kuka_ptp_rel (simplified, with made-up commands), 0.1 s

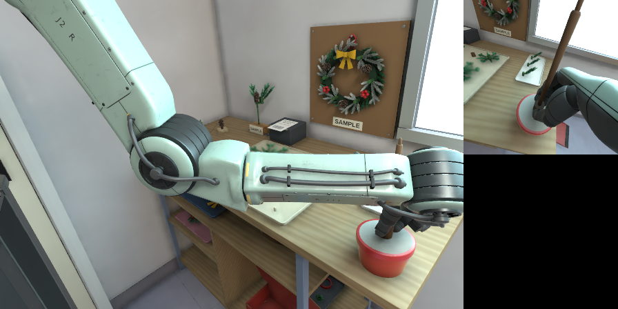R joints 47 16 74 41 -79 -43, 537 -253 104, -1 38 -93, 100 0 -1, 18, tips 19 37 148, 30 73 149, 8 74 149, -13 52 68. Torso joints 833. Camera 73 -480 521, 44 78 -44, 84 -54 -12

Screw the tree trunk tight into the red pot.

PTP_REL {A1 -0.90, A2 -3.27, A3 4.40, A4 -3.23, A5 4.56, A6 7.94}
GRIP(2.1)
SET_thumb({thumb_x 0.2, thumb_y -1.0, thumb_z 0.0})
